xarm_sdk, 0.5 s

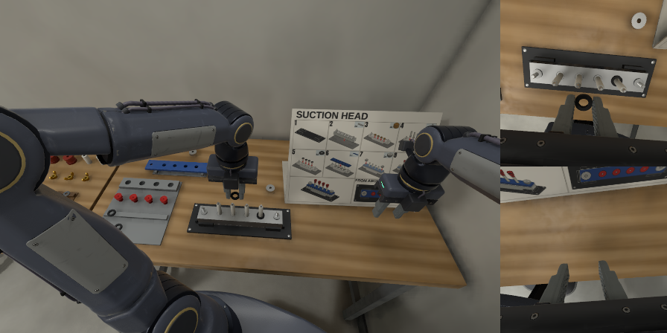R 439 -183 141, 0 0 -100, 29 -96 0, 40. L 353 187 146, 0 1 -100, 29 -96 -1, 23. Base. Camera 46 28 632, 63 24 -74, 36 -93 0
right.set_servo_cartesian([438.6, -183.3, 140.7, 180.0, -0.3, 17.1])
right.set_gripper_position(307)
left.set_servo_cartesian([353.2, 186.8, 146.5, -179.6, 0.1, 16.8])
left.set_gripper_position(177)
base.move(0.0, 0.0, 0.0)

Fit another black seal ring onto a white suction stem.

right.set_servo_cartesian([438.6, -183.5, 140.6, 180.0, -0.3, 17.1])
left.set_servo_cartesian([366.4, 159.0, 109.9, -179.9, 0.1, 16.8])
left.set_gripper_position(0)
